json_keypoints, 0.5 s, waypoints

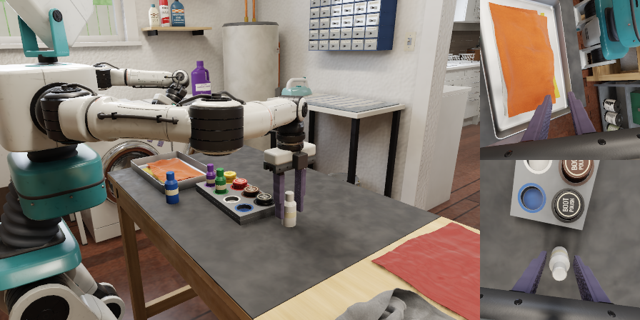R 490 -398 42, 0 0 -100, 100 -5 0, 54. L 420 236 108, -55 -11 -83, -83 4 55, 32. Base. Camera -97 -976 448, 57 76 -31, 79 -61 -3
{"right": {"points": [489.1, -398.2, 162.1, 452.9, -396.6, 41.9, 526.4, -400.2, 42.3]}, "left": {"points": [486.2, 249.4, 206.9, 398.3, 236.6, 122.0, 442.1, 234.7, 93.2]}, "base": [0.0, 0.0, 0.000]}

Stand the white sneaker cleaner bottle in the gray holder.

{"right": {"points": [489.2, -397.3, 161.2, 457.0, -395.8, 41.2, 522.1, -399.1, 41.3]}, "left": {"points": [485.9, 249.4, 207.1, 398.3, 236.7, 122.0, 442.1, 234.8, 93.3]}, "base": [0.2, 0.0, 0.000]}
